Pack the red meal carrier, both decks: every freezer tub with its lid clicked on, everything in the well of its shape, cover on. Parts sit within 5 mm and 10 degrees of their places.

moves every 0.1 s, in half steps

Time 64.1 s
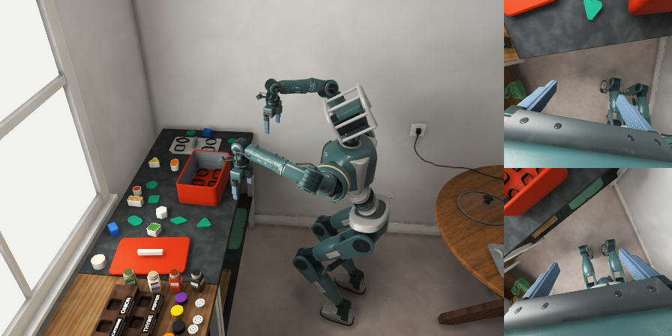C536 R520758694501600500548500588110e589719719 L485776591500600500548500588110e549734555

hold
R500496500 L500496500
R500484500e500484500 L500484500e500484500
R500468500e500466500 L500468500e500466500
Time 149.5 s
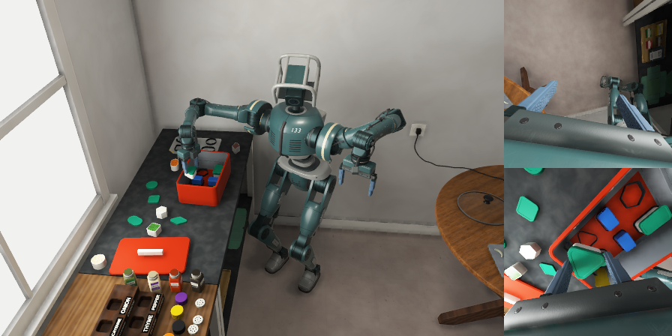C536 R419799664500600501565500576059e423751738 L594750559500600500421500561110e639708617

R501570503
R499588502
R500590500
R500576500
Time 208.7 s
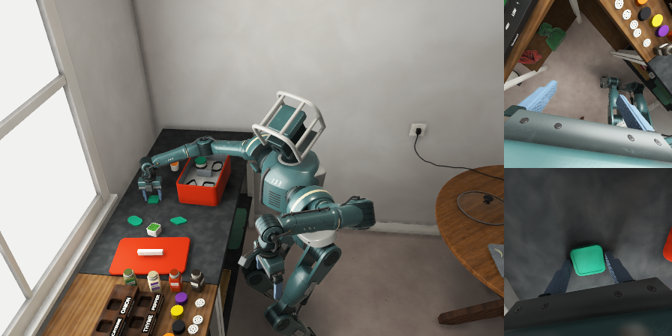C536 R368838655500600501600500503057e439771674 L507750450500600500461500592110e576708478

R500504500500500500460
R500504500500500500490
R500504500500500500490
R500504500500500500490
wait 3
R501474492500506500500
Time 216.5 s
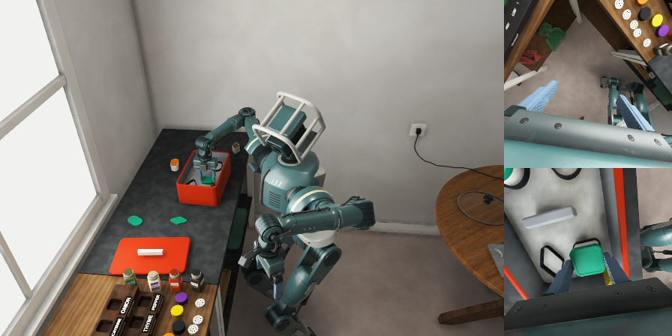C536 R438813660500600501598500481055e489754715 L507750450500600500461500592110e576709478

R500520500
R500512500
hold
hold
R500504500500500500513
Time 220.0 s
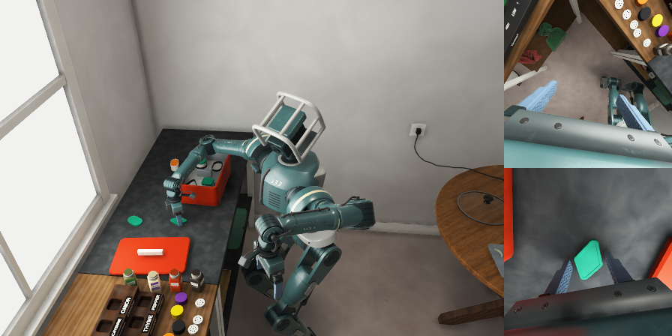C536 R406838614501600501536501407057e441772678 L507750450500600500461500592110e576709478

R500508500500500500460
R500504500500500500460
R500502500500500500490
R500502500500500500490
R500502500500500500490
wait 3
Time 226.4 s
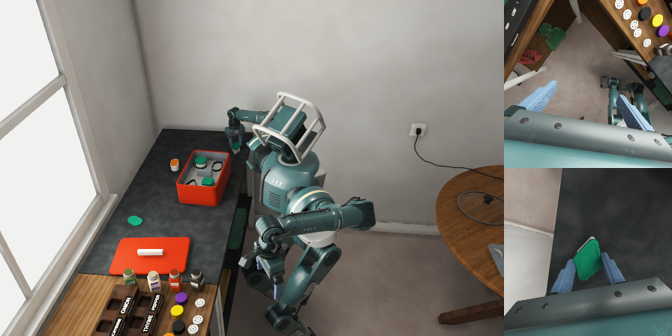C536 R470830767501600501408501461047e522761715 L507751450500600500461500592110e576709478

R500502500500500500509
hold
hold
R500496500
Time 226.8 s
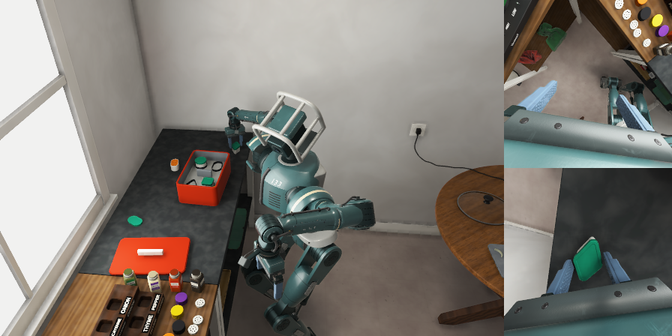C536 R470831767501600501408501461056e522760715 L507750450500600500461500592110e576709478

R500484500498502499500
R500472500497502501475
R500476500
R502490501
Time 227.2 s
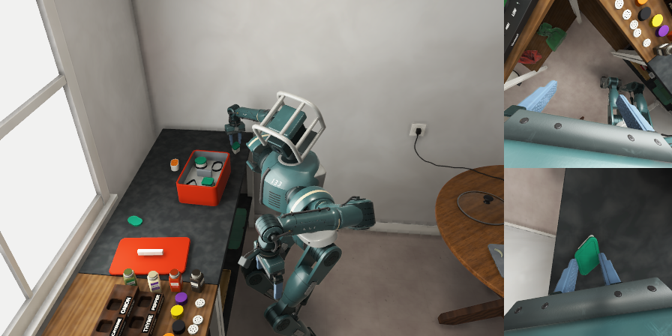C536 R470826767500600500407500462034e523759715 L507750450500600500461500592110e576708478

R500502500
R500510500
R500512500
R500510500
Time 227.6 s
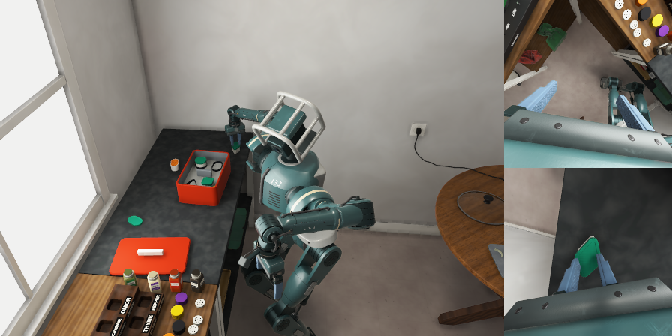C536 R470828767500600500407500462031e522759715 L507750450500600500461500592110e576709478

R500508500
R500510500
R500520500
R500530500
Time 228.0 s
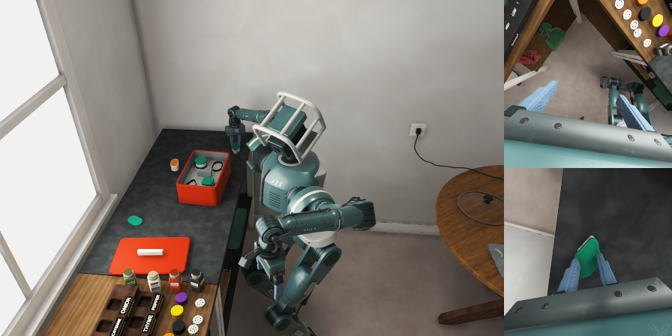C536 R470829767500600500407500462031e522759715 L508751450500600501461500592110e576708478

R500532500
hold
hold
R500512500e503510499
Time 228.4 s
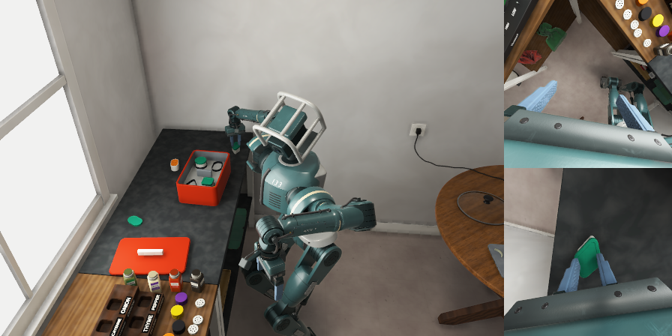C536 R470829767500600501407500462031e522760715 L508751449500600501461500592110e576709478

R500496500498500499528
R500490500
R501488498
R500494500
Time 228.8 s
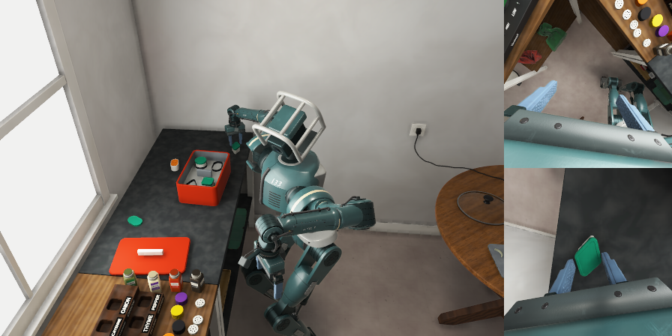C536 R470827766501600500407500462054e523759715 L507750450500600500461500592110e576708478

R499504502
R500516500
R500522500500500500460
R500518500500500500460
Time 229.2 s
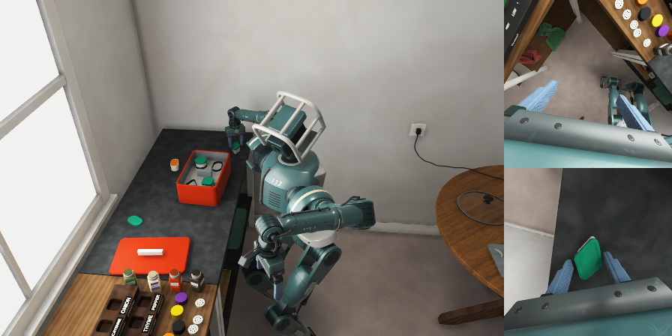C536 R470830767501600500407500462053e522760715 L507750450500600500461500592110e576708478

R498510499500500500460
R500504500500500500460
R500504500500500500490
R500504500500500500490
R500504500500500500490
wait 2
R498470495
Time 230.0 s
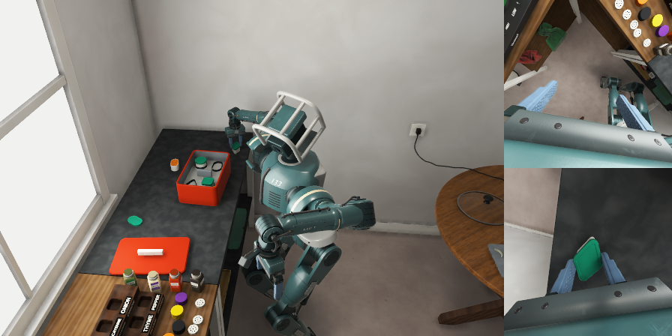C536 R470831767500600500407500462047e522761715 L507750450500600500461500592110e576708478

R493434486
R483408467500502500500e517466496
R474404448e517470496
R463414428498502499500
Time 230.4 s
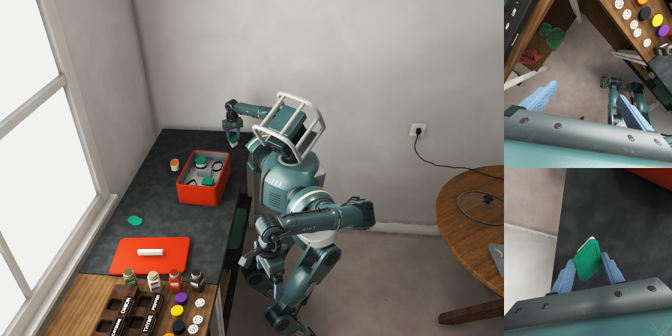C536 R466813760500600500407500463047e526754715 L507750450500600500461500592110e576709478

R457428415498504499500
R451442404
R449454399500502500500e491486501
R445466397500502500500e483496504
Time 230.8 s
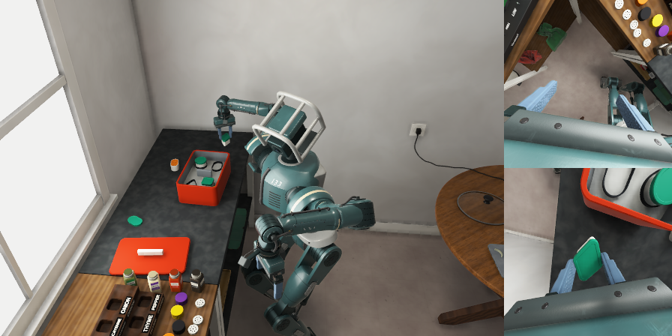C536 R456800740501600501406501465047e526748714 L507750450500600500461500592110e576709478

R444472394498502499500e471500507
R443478392498502499500
R445484393
R446488391499502502500
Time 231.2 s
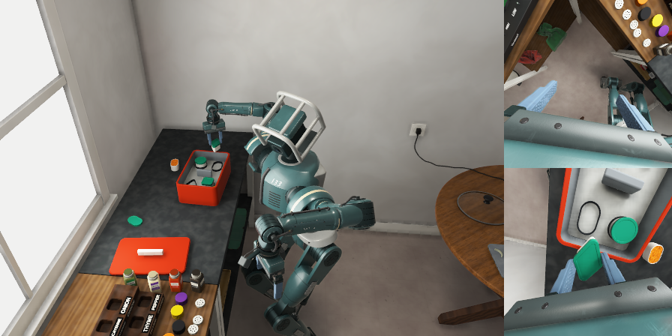C536 R444795716501600501406501467047e518747716 L507750450500600500461500592110e576708478

R443492392499504502500e432506506
R443494392e424512505
R443496392498502499500e413512501
R446498391e407512494
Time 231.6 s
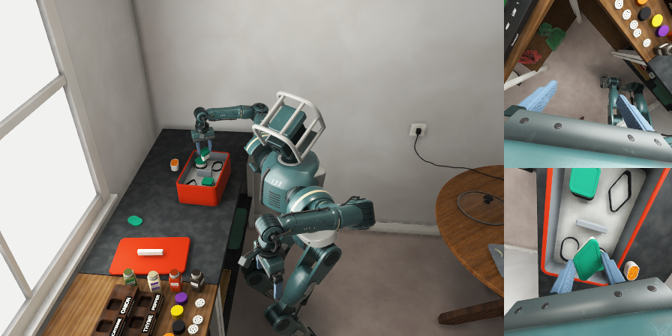C536 R432794692501600501405501468047e502749716 L507750450500600500461500592110e576708478

R445502393500502500500e400516486
R446506395500504500500e398522479
R449508403e405522473
R462516426
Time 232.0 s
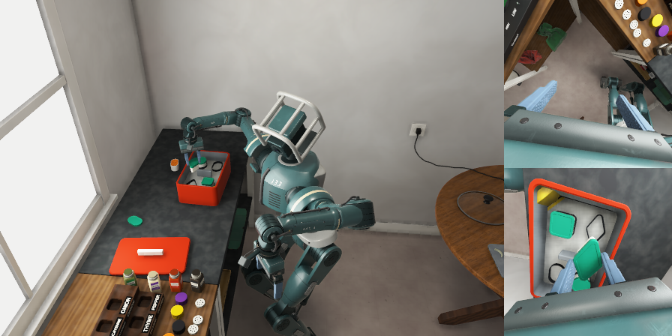C536 R420795670501600501405501470047e480754712 L507750450500600500461500592110e576709478

R473520450
R487514475
hold
hold
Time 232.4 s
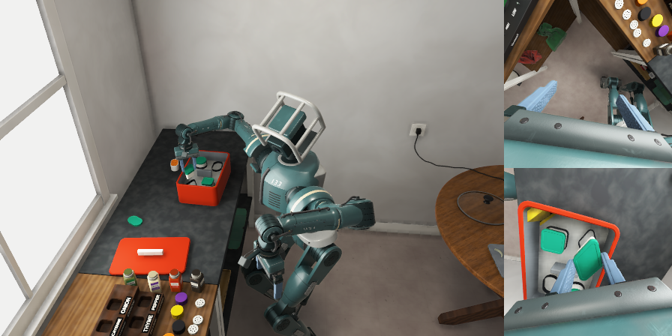C536 R417798663501600501405501470047e473756709 L507750450500600500461500592110e576709478

hold
hold
R500526500499500502500
R502554501
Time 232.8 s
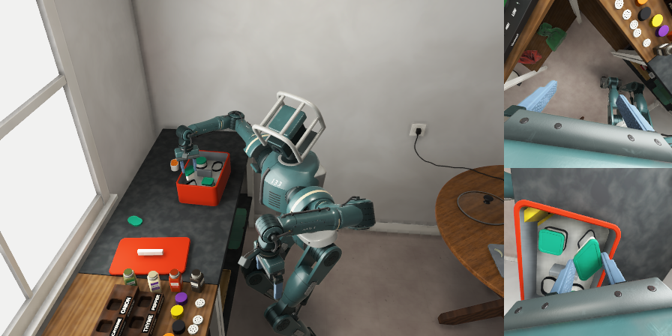C536 R417802663500600500404500470047e474755710 L507750450500600500461500592110e576709478

R502562501
R500554500
R500540500
R500528500
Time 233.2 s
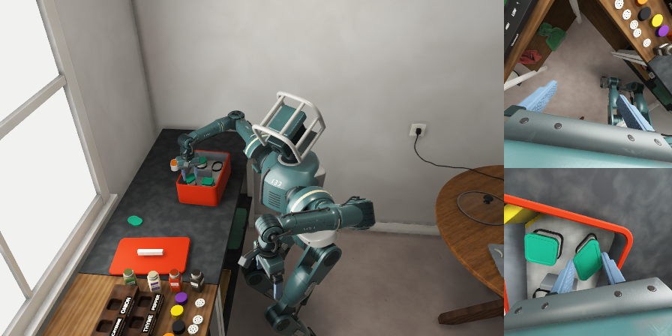C536 R417812663500600500405500470047e475756710 L507750450500600500461500592110e576709478

R500524500
R500520500
R500512500
hold
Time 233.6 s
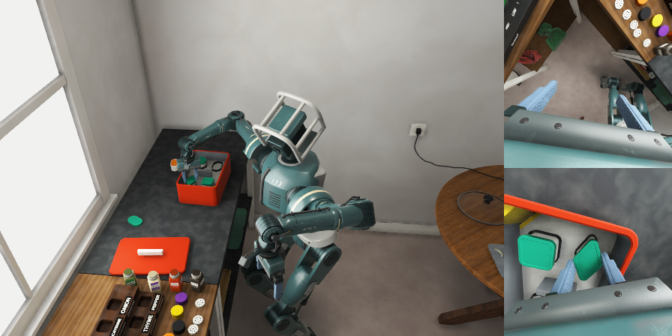C536 R417815663500600500405500470047e475756710 L507750450500600500461500592110e576709478

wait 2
R500502500500500500512
hold
R500500500
hold
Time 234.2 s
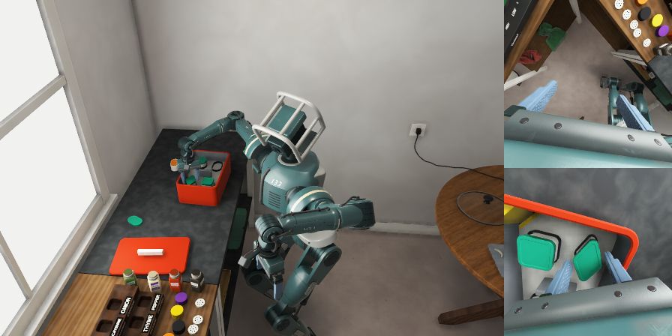C536 R417816663500600500405500470059e475756710 L507750450500600500461500592110e576709478

hold
hold
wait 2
R500470500502496501500
R494442498504490502500
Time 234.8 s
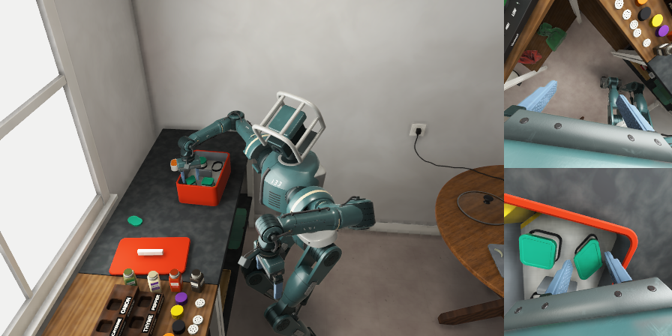C536 R417813663499600501405500469059e475756710 L507750450500600500461500592110e576709478

R470438479506484502500
R442452456507480503507
R421474441507478503500e404526440
R408492434507478503500e403522427
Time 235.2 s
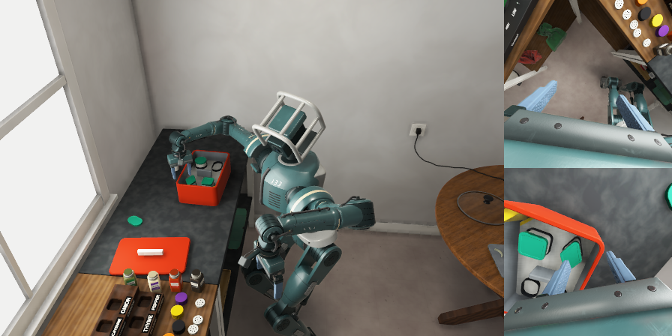C536 R406803655497600505410500456066e461760702 L507750450500600500461500592110e576709478

R406498430507480503500e408520418
R406502428507480505500e419516414
R406504428508478506500e427508409
R406508428508478506500
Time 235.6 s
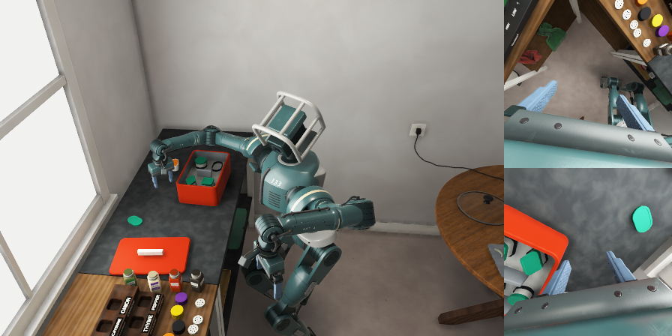C536 R385803639494599510418501442066e443763683 L507750450500600500461500592110e576708478

R406514430506480507500
R405522432506480507500
R410536434508478508500
R416550437505478509500
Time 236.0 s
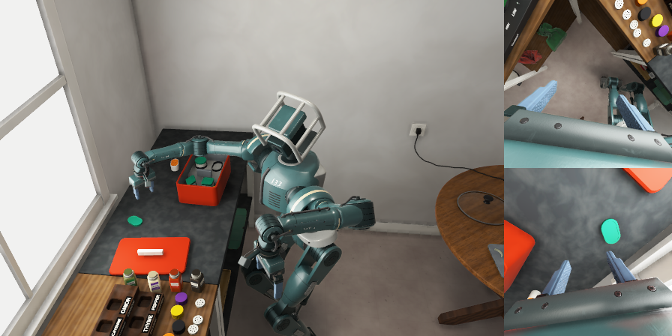C536 R365807624489598513429501430066e432763660 L507750450500600500461500592110e576708478

R428566448505480509500
R444580464505482509500
R465576479504484506500
R482562490502488505500
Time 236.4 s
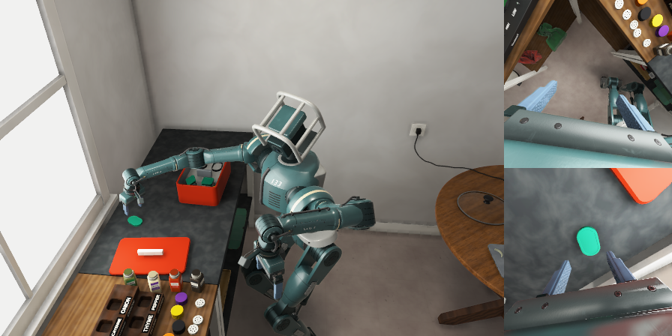C536 R353822615483597515439501421066e430767641 L507750450500600500461500592110e576708478

R494538500
R497514501501498503500
R499502502
hold
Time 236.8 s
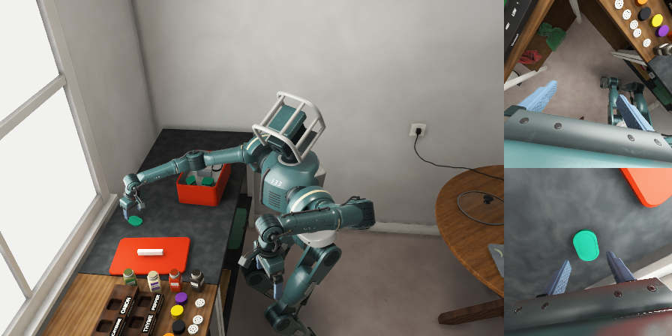C536 R353827615481597515441501419066e430769640 L507750450500600500461500592110e576708478

R499506502
R500530500
R501554498
R501554498
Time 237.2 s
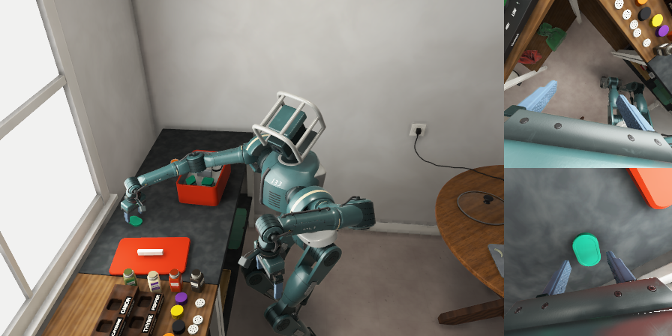C536 R353833615481597515441501419066e430771639 L507750450500600500461500592110e576708478

R500536500500498500460
R500518500500498500460
R500508500500500500460
R500504500500500500460
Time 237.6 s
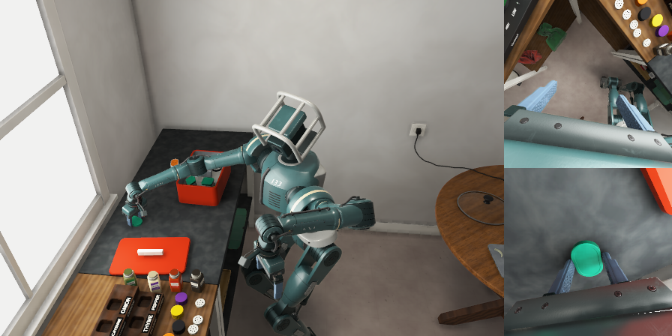C536 R353838615481597515442501419050e431774637 L507750450500600500461500592110e576708478

R500502500500500500460
R500502500500500500490
R500502500500500500490
R500502500500500500490
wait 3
R505472519500508500500
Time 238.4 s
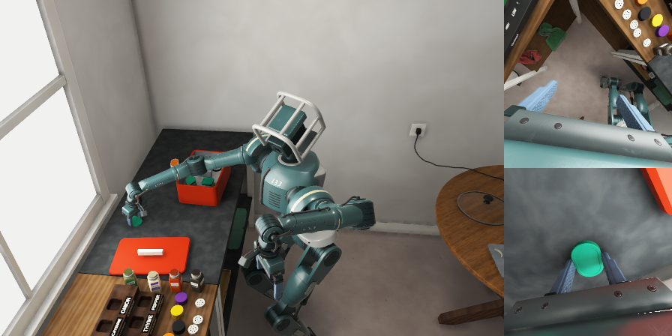C536 R353838615481597515441501419049e431774637 L507750450500600500461500592110e576708478

R513444542500516500500
R521436574497522501500
R532446600498526499500
R536458617499526497500
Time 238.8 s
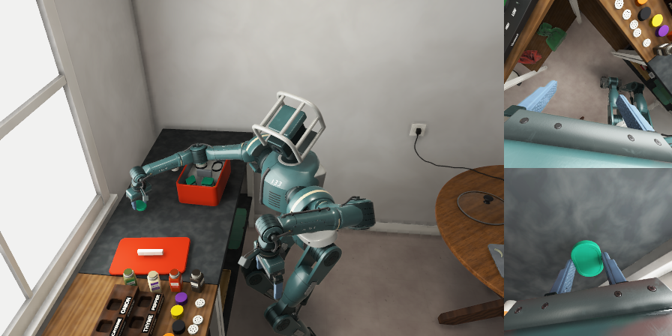C536 R358825633483597517428500430049e432770657 L507750450500600500461500592110e576709478

R536468621501526498500
R537478624500528500500
R537482624500528500500
R537486624501526498500
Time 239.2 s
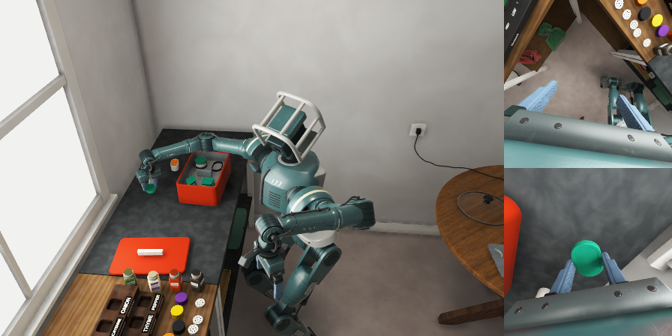C536 R366820660487597521416500446049e440768678 L507750450500600500461500592110e576709478

R537490624501526498500
R537492624500528500500
R537492624500528500500
R537494624500526500500
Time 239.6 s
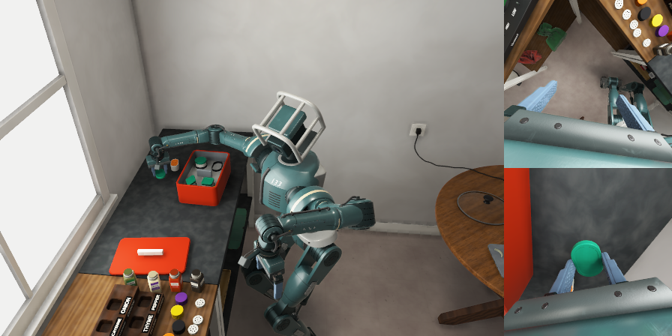C536 R374818687492597523406500465049e450765692 L507750450500600500461500592110e576709478

R537496624500526500500
R537498619500526500500
R534498612500524500500
R532500604501522498500
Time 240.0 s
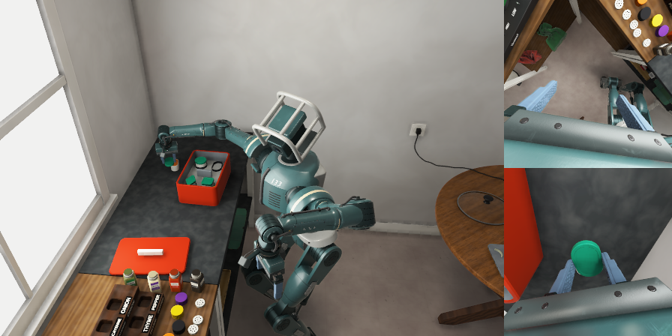C536 R382818713496597524401500483049e459763700 L507750450500600500461500592110e576709478

R527500591501520498500
R516500554502512501500
hold
R500500500
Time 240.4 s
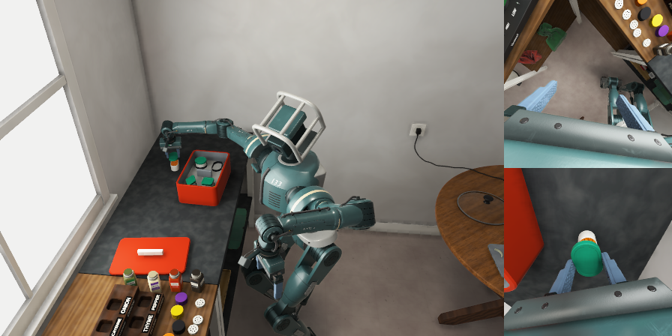C536 R385818723498597525400500490049e461762702 L507750450500600500461500592110e576708478

hold
R499504502
R496522514500498500500
R494542524501496498500
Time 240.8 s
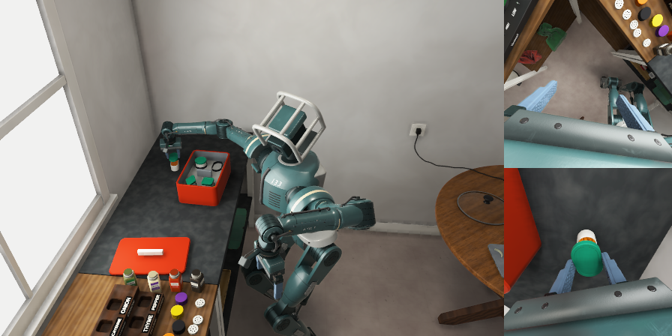C536 R385821725498597525401501490049e460762701 L507750450500600500461500592110e576708478

R496546516
R498538506
R500528500
R501522498
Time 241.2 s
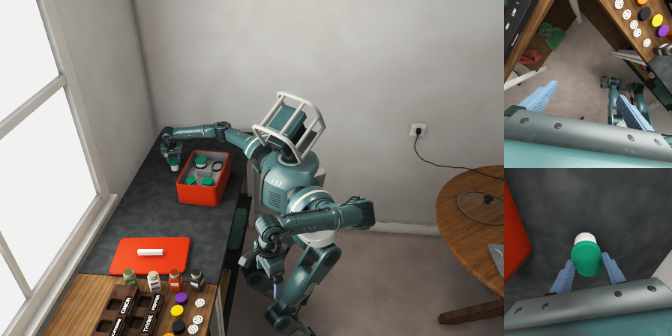C536 R384829726499597525401501489049e458765699 L507750450500600500461500592110e576708478

R500514500
R500510500
hold
hold
hold
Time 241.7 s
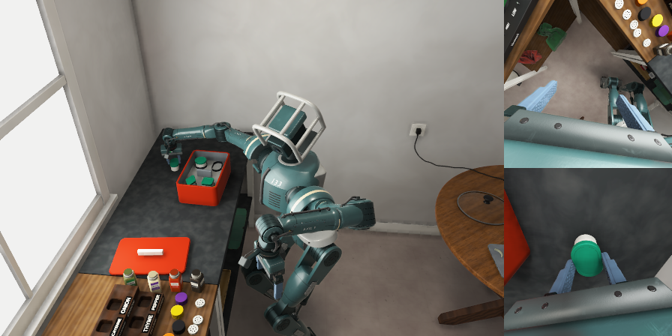C536 R384830726498597525401501489049e458766699 L507750450500600500461500592110e576708478

R499510502
R499516502
R501520503
R501524503
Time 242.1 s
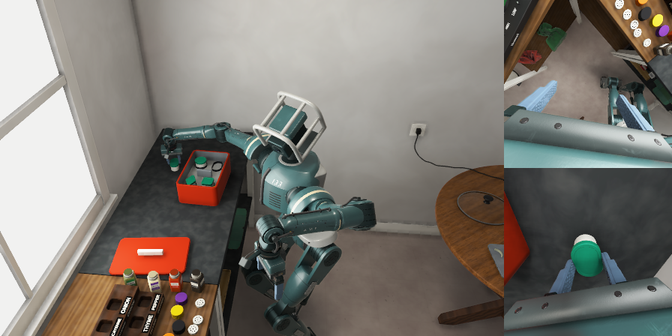C536 R384830726498597525401500489049e458766699 L508751450500600500461500592110e576708478

R501526503
hold
hold
R499510502
R500492500500500500500
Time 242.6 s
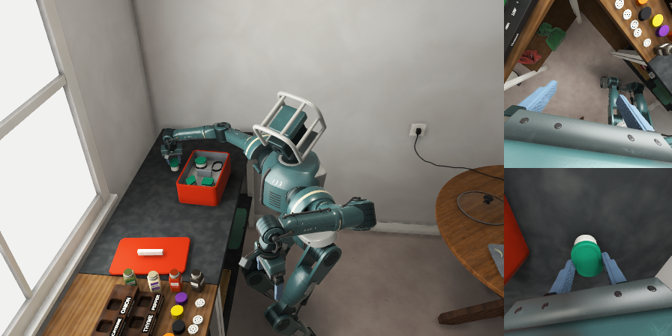C536 R384831726498597525401501489049e458766699 L508751450500600500461500592110e576709478

R503464499500504500500
R505430498500506500500
R511404494500508500500
R523392492498510499500
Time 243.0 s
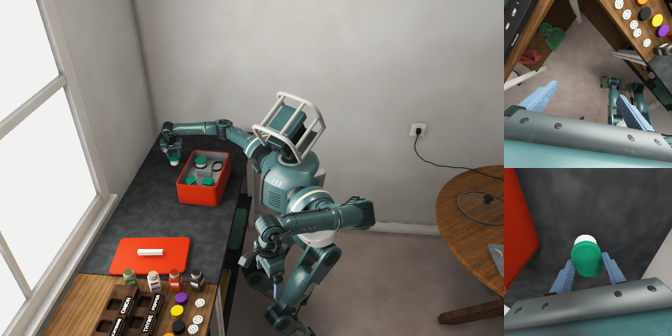C536 R386818726499597525400500493049e461762702 L507750450500600500461500592110e576708478

R540392486498512499500
R558404481500512500500
R580430470500510500500
R598456463499510497500
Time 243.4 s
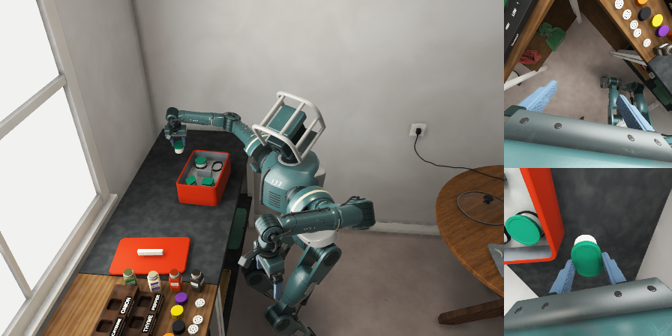C536 R398797721500597525400500501049e472756709 L507750450500600500461500592110e576708478

R610480459499512497500e592478538
R613494458499512497500e600482531
R615502457498510499500e597484523
R614502456498510499500e593484515
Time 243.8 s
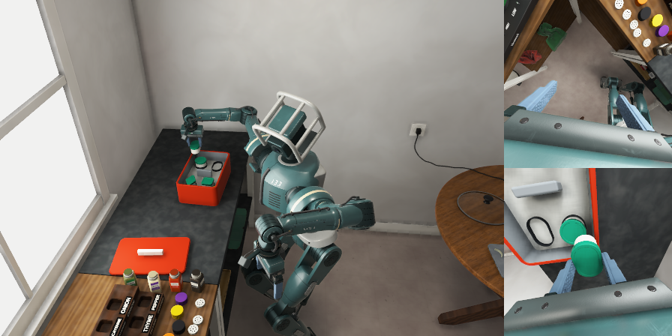C536 R422794713502597526400500509049e493752716 L507750450500600500461500592110e576708478

R609504457496512498500e595470507
R601506460497510497500e585460499
R581510467499508497500e568462494
R558514476498506499500e549474492
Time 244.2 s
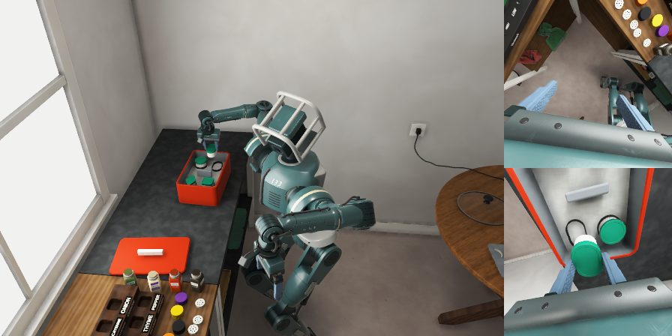C536 R443795704505597525401500516049e511745716 L507750450500600500461500592110e576708478

R531510489
R510504496
hold
hold
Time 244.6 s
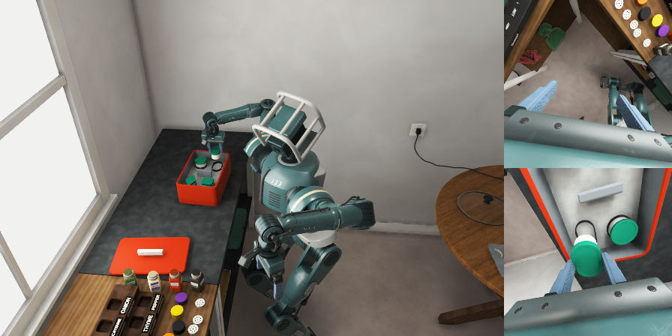C536 R447797703505597524402501518049e515743715 L507750450500600500461500592110e576709478

R497530501501500498500
R499558502
R500564500
R500554500
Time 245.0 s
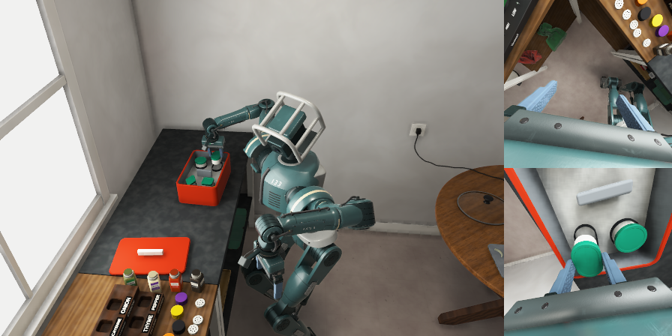C536 R447806703506597524402502518049e513743715 L507750450500600500461500592110e576709478

R500540500
R500530500
R500524500e499508502
R500520500
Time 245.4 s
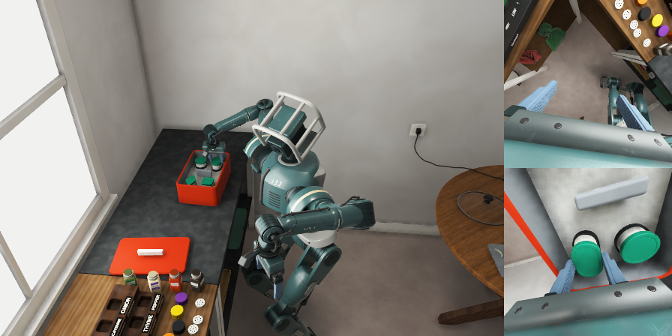C536 R447814703506597524402502518049e512743716 L507750450500600500461500592110e576709478

R500512500
hold
R500504500500500500500
hold
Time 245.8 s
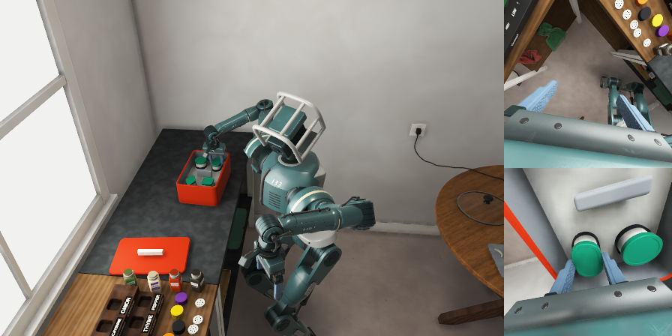C536 R447815703505597525402501518049e512744716 L507750450500600500461500592110e576709478

R500504500500500500513
hold
R500500500
hold
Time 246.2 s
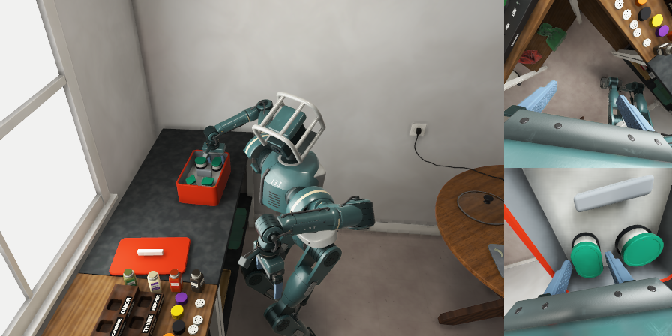C536 R447815703505597525402501518062e512744716 L507750450500600500461500592110e576709478

hold
hold
R494468489498490499500
R484440470496478498500
R470440438496470500500
